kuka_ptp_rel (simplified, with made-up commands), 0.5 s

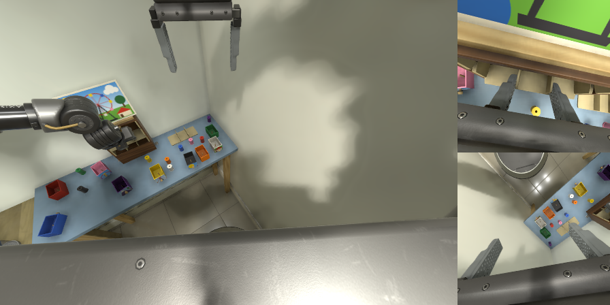R joints 157 -9 -131 89 -28 66 -158, 440 30 513, 0 0 -100, 0 100 0, 110. L joints 98 52 -123 113 -60 -42 -4, 558 424 140, 53 28 -80, 48 -88 1, 53. Torso joints 735. Base. Camera 120 -4 670, 55 -3 -84, -6 -100 0

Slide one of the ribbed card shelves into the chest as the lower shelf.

L: PTP_REL {A1 -0.16, A2 0.17, A3 0.28, A4 -1.70, A5 1.23, A6 0.83, A7 -2.14}
L: GRIP(50.4)
